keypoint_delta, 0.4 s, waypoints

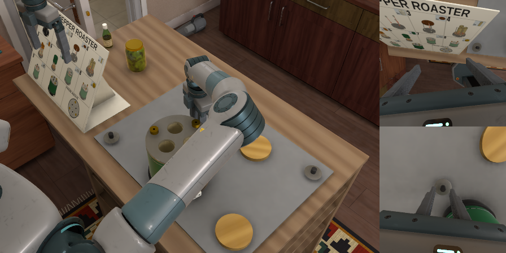R 20 988 871, 0 100 -1, 46 -1 -89, 39. L -452 759 998, 0 100 0, 84 0 -54, 128. Base. Camera 1056, -1 75 66, 100 1 0

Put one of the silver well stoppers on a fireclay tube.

R500510499503501497498501505 L500500500500500500500500500 B500500500
